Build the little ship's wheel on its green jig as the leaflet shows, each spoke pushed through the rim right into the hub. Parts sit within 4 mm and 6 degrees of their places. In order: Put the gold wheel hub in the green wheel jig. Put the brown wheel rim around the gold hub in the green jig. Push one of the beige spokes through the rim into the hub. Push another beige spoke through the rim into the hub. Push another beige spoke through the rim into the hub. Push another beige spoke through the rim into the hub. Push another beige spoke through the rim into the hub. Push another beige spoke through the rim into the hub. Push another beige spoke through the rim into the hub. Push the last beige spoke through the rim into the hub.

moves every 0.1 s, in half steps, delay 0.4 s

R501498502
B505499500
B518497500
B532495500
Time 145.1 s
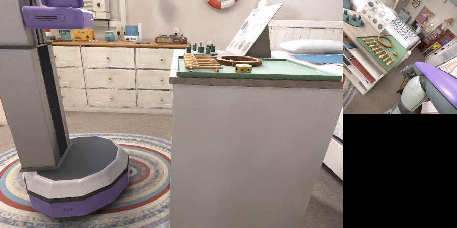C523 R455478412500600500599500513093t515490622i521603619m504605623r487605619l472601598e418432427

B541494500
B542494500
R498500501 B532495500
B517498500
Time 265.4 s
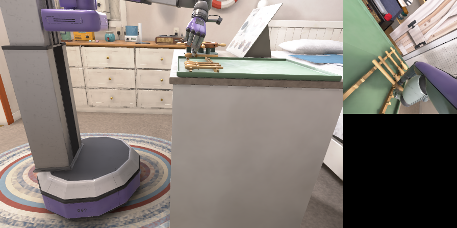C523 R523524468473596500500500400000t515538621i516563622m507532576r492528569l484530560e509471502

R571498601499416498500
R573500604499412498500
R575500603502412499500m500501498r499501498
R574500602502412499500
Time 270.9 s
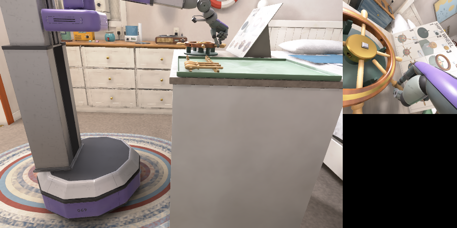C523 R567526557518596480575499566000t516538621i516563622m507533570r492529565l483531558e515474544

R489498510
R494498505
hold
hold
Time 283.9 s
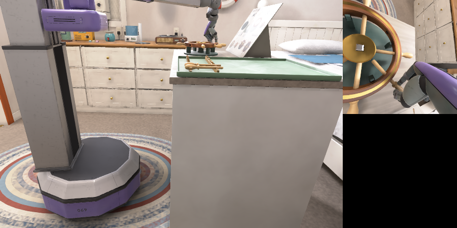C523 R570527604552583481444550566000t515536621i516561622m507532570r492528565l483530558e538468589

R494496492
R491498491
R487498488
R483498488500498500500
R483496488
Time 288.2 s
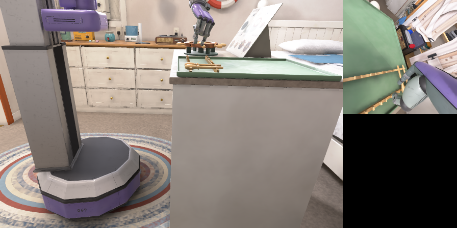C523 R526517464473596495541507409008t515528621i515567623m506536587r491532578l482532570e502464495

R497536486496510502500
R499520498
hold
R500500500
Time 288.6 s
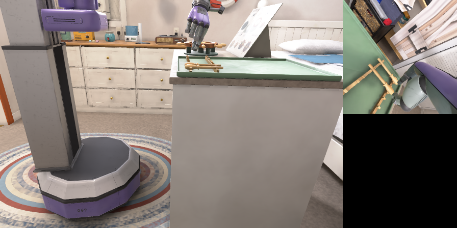C523 R521522446473596502499501400008t515528621i515567623m506536587r491532578l482532570e509471483

hold
hold
hold
hold
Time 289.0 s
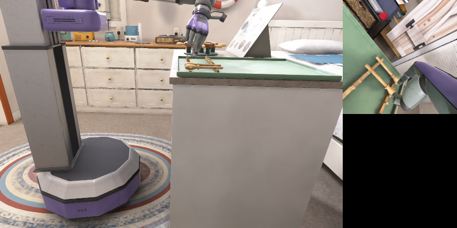C523 R521526445473596501497500400008t515528621i515567623m506536587r491532578l482532570e509473483

hold
hold
R499500503
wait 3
R498506501
R498516501
R498528501
R501532502501502502500
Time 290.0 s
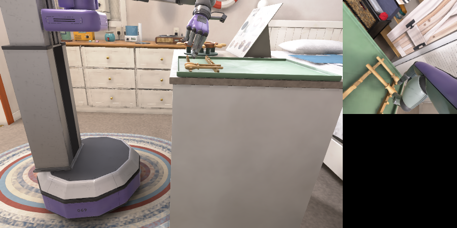C523 R521526446473596501497500400008t515528621i515567623m506536587r491532578l482532570e509474483

R501528502
R500520500500500500500
hold
hold
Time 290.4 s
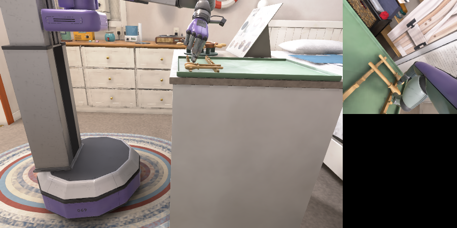C523 R521531446472596501496500400008t515528621i515567623m506536587r491532578l482532570e510478483

R498498501
hold
hold
Rt500502500i500496499
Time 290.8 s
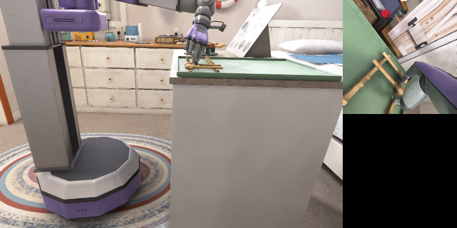C523 R521534446472596501496500400008t515528621i515567623m506536587r491532578l482532570e510480483

Rt501504500i501494499
Ri500497500
Rt500503500i500501500
Rt500503501i499506501
Rt500503501
Rt500504500
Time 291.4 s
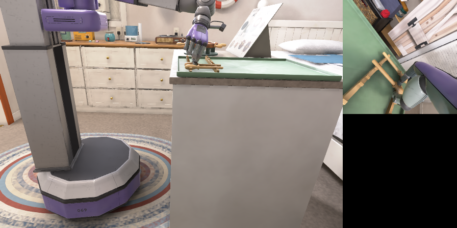C523 R521534446472596501496500400003t515531621i516563622m506536587r491532578l482532570e510480483

Rt500505500
Rt500505500
Rt500504500
Rt500503498i501494499m500500499
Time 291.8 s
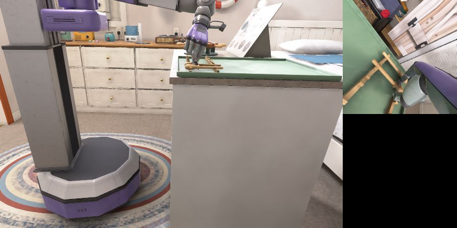C523 R521534446472596501496500400002t515535622i515568623m506537587r491532578l482532570e510480483

Rt501508496i502488498m500498496r501499496l501500498
Rt501513494i502484497l501499496
Rt501511495i501489498m501498496r500499496l502499496
R499488498t501511495m501498496r500499496l502499496
R500468500t501512495m500498496r500499496l501500496
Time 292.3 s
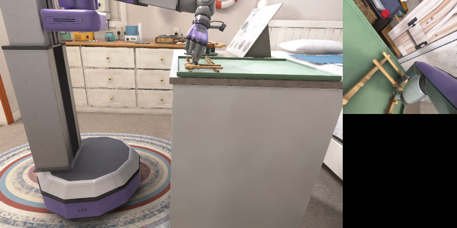C523 R521534446472596501496500400000t515538622i515565623m506536586r491532578l482532570e510480483

R499442507i501490498m500499496r500499496l501499496
R497420520503502501500m500499496r500499496l501500496
R496422545507506501500t502513495i502489498m500499496r500499496
R493450575513512498500t502514494m500499496r500499496l500500498
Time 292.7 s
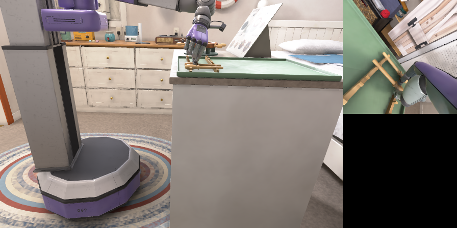C523 R521533446472596501496500400000t515538621i516563622m507534581r492530574l484530564e510478483

R493476602515516499500m500499496r500499496l500500498
R493492623518516500500i501489497m500499496r500500496
R493498632520518499500
R492500634519518497500t502513495i501488497m500500497r500500496l500501499
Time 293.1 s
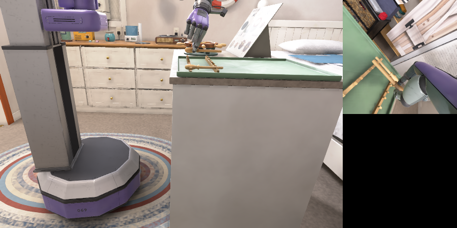C523 R521519452472596505494503400000t515538621i516563622m507533577r492529569l484530559e510466488

R491500632517518498500
R491500632517518498500
R492500634517518498500
R492500634516518496500
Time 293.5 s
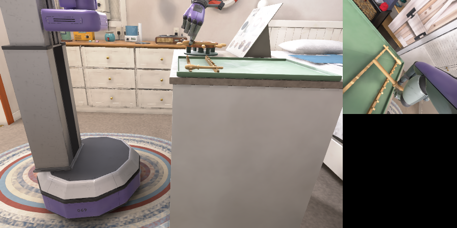C523 R520517477475595519482515403000t515539621i516564622m507532572r492529566l484530557e509462504

R492500634514520497500
R492500634513520498500
R490500635513518498500
R490500635512518496500
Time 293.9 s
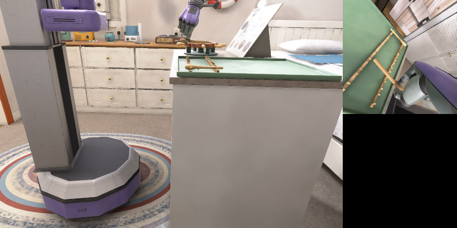C523 R518517505480593531471524407000t516539621i515564622m507532571r492529564l483531556e507461522

R490500635510518497500
R492500634510518497500
R492500634508518498500
R491500632508518498500t501511496i502486497m500501499
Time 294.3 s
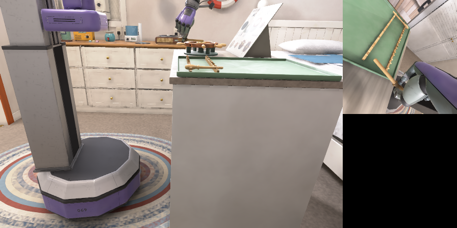C523 R516517533487591539460532414000t516539621i515564622m507532571r492529564l483531556e505460540

R490500635506520499500
R489498633506520499500
R490498635504518500500t502513494i502488497
R493500636504518500500
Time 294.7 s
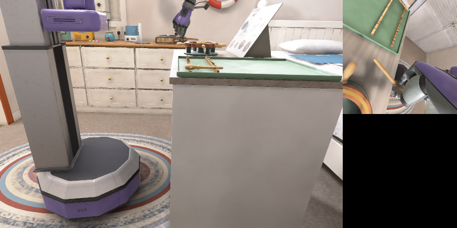C523 R515517560494589544450536421000t516539621i515564622m507532571r492529564l483531556e503460559

R493500636503518501500
R491500632503518501500
R492512614501516502500
R493530589501512502500
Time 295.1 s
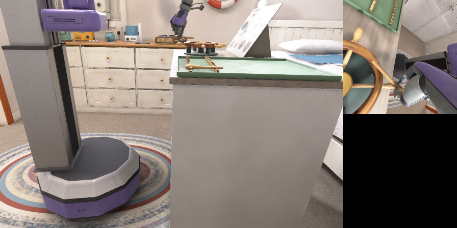C523 R513517588501589546441538429000t515538621i516562622m507533570r492529564l483531556e502460580

R495542556501508502500
R498542528
R499532507
R499514498
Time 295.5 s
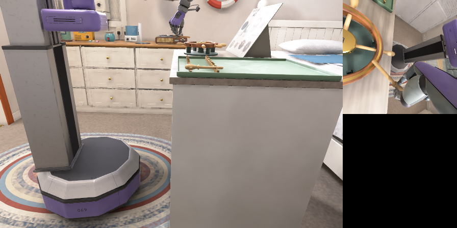C523 R512519613506589545433537436000t515538621i516562622m507533570r492529564l483531556e503462599

hold
hold
hold
hold
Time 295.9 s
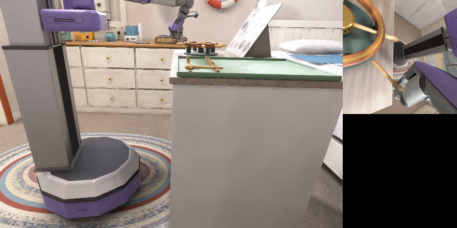C523 R511526619506589546431537438000t515538621i516562622m507533570r492529564l483531556e503468602

hold
hold
Rt502514495i501489497l501500503
hold
hold
Rl501500503
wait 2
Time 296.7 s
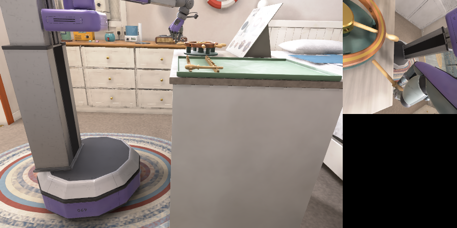C523 R511526619506589546431537438000t515538621i516562622m507533570r492529564l483531557e503468602

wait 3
R501500493498500496500
R504500489496500496500
R505500488
R506500490
R506500490
R506498490
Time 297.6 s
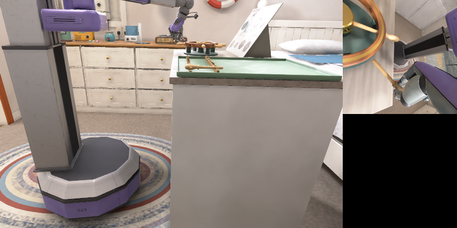C523 R512527618508589545432537437000t515538622i516562622m507533570r492528565l483531558e503468602

hold
hold
hold
R504498491
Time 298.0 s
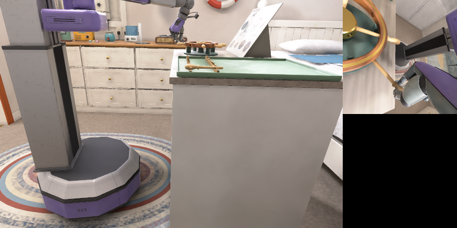C523 R513527616508589544432537437000t515538622i516562622m507533570r492528565l483531558e504468601

R512498483
R523498470
R532498461
R536498460
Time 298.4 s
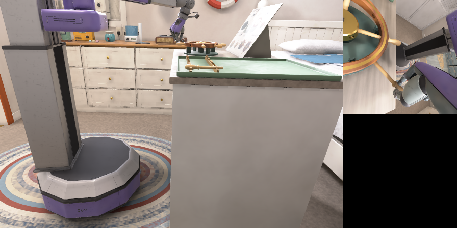C523 R514527616508589544432537437000t515538622i516562622m507533570r492528565l483531558e504468601

R534498460
R523498470
R513498482
R504498491
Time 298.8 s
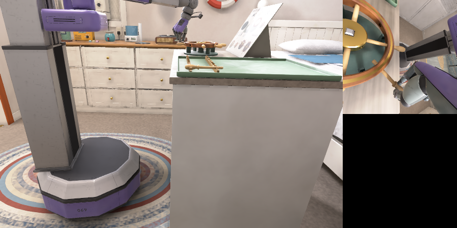C523 R520527609508589544432537437000t515538622i516562622m507533570r492528565l483531558e510468595

hold
R499498498
hold
hold
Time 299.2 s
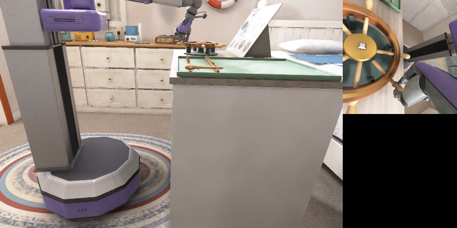C523 R524527605508589544432537437000t515537622i516562622m507533570r492528565l483531558e513468592

hold
R501498497
R503498496500504500500
R505496493
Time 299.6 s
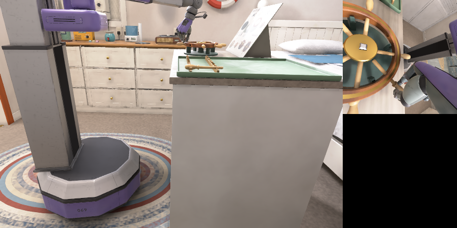C523 R524527605508589544432537437000t515538622i516562622m507533570r492528565l483531558e513468592

R506496490
R509498487
R511498486
R511498486
R509498487
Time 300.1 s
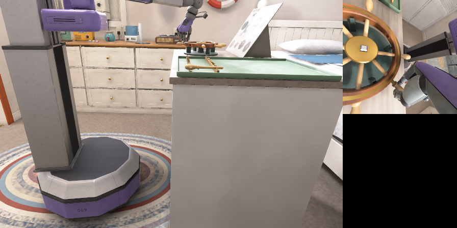C523 R525527604509590544431537438000t515538622i516562622m507533570r492528565l483531558e514468591

hold
hold
R500498496
hold
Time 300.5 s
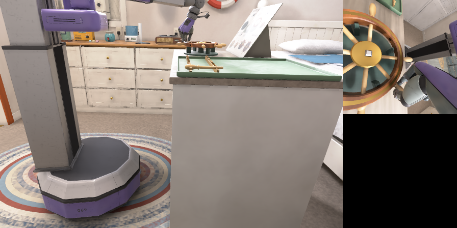C523 R527527602509589544431537438000t515538622i516562622m507533570r492528565l483531558e516468589

hold
R500498496t502507498i501494499r500500499l500500501
Rt501500500i500501500r500500501l499500500
R502498495r500500499l501500500
R502494495t501500499i500501500r500500499l501500500
R500478491t500499500i500501500
R498460483501498502500t500498500i500501500
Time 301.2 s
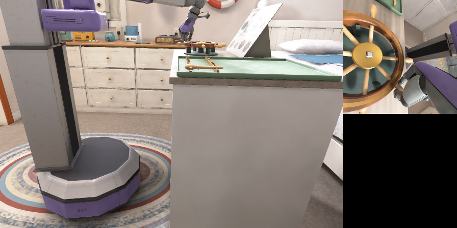C523 R527527602509589544431537438000t514537622i516562622m507533570r492528565l483531558e516468589

R497450459499494503500t499494500i499505500m500500501r500500501l500500501
R496454430497490504500t500492500m500502505r499501506l500500502
R496470399496486504500i499503500m500501510l499501509
R495488379494482505500m500500509l500500506
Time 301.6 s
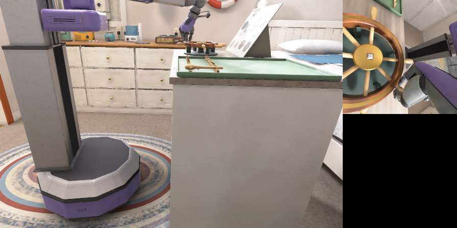C523 R528524600509590544431537438000t515536622i516564622m507533570r493528565l483531557e517465588

R493498367494480505500i500499500m500502509r499502507l500501505
R494500364492482506500m499502507
R495500366492482506500m499501503r500501503l500501502
R493500367491482505500m500501503r500501502l500501505
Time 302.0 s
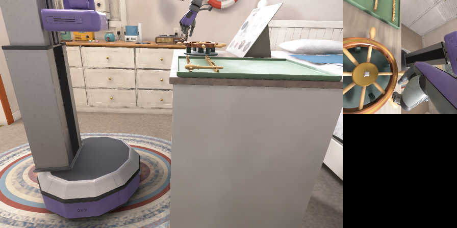C523 R527517585503590543435534432007t515529622i515568623m507534577r492529571l482531563e517460574

R492500365491480505500m500501502
R492500365489480505500l500501502
R495500366489482505500l500500502
R493500367491482505500
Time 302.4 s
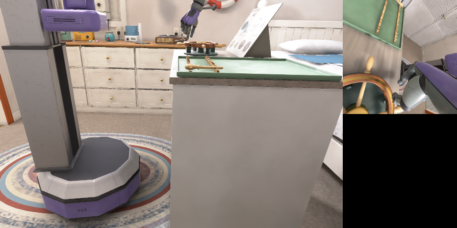C523 R526517558494592539443529423008t515528622i515567623m506535585r491531576l482532566e517461555

R493502367490480503500
R493502367488480504500
R494500369488480504500
R494498369490482503500
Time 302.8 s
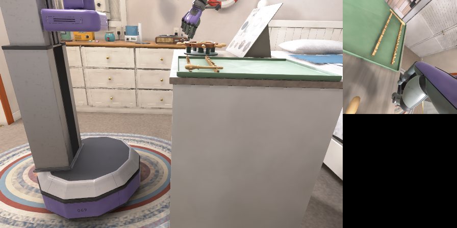C523 R525517530486594532453522415009t515528622i515567623m506536587r491532578l482532570e516461536

R494500364489480501500
R495500366489480501500
R494500369489480501500
R493500367487482502500
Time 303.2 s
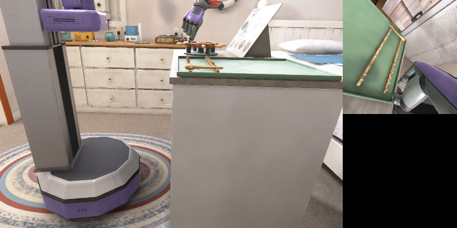C523 R524517503479595525465516408009t515528622i515567623m506536587r491532579l482532570e515462518

R492500365487482502500
R493500367489480501500
R493502371489480501500
R494506377488482499500
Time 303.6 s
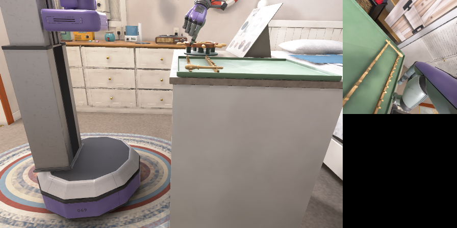C523 R523517476475595516477511403009t515528622i515567623m506536587r491532579l482532570e513464499

R494522400490486498500
R495538428493488499500
R498544461
R498538483
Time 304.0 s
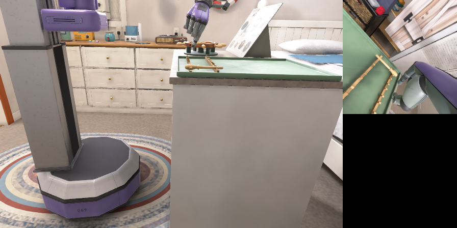C523 R521517448472596507490504401009t515528622i515567623m506536587r491532579l482532570e511465481

R500522496
R500508500
hold
hold
